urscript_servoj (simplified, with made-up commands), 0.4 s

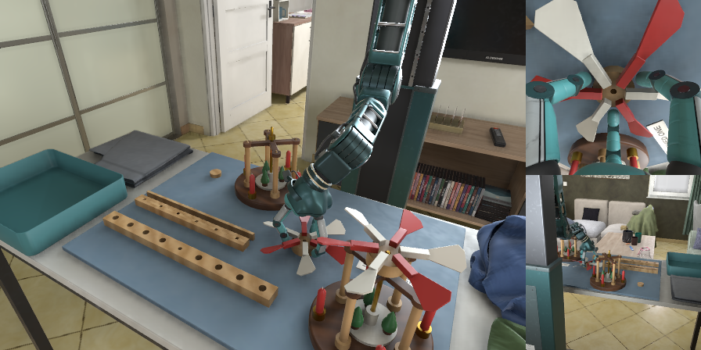R joints -4 9 76 -38 -72 -105, 457 -36 40, 0 1 -100, -45 89 1, 66, tips 0 -41 152, 36 21 152, -36 21 152. Torso joints 806. Base. Camera 1016 179 566, -74 -43 -52, -51 86 1
servoj([-0.0740, 0.1565, 1.3279, -0.6685, -1.2510, -1.8262])
rq_move(141)
set_thumb([0.000, -0.041, 0.152])
set_index([0.036, 0.021, 0.152])
set_middle([-0.036, 0.021, 0.152])
set_torso([0.806])
set_base([0.000, 0.000, 0.0000])

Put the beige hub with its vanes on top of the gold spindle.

servoj([-0.0733, 0.1585, 1.2868, -0.6782, -1.2188, -1.7991])
rq_move(164)
set_thumb([0.000, -0.033, 0.152])
set_index([0.030, 0.018, 0.152])
set_middle([-0.030, 0.016, 0.153])
